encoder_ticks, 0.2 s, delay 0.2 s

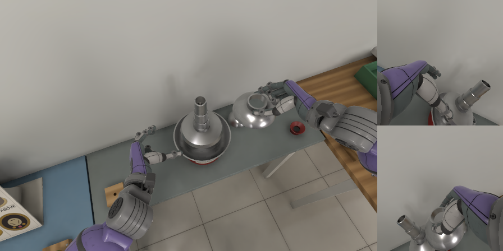R joints 129 42 -68 97 -115 58 -80, 665 -57 342, 29 77 -57, 94 -35 0, 29, tips 15 16 124, 14 75 125, 6 45 63, -10 43 55. L joints 132 69 -82 117 54 -53 120, 623 209 288, 52 -67 -53, -78 -63 3, 93, tips 15 7 124, 24 -101 125, 7 -101 125, -10 -40 66. Torso joints 282. Base. Camera 377 139 825, 47 -1 -88, -16 -98 -8
3513,2526,1270,3151,734,2710,1134,29,15,16,124,14,75,125,6,45,63,-10,43,55,3553,2830,1113,3374,2668,1441,3417,93,15,7,124,24,-101,125,7,-101,125,-10,-40,66,282,0,0,2048

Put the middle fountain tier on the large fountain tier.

3609,2345,1259,2991,728,2770,1157,13,17,38,120,17,53,120,6,45,63,-10,43,56,3556,2831,1114,3373,2671,1440,3414,94,15,8,124,24,-102,125,7,-102,125,-10,-40,66,281,0,0,2048
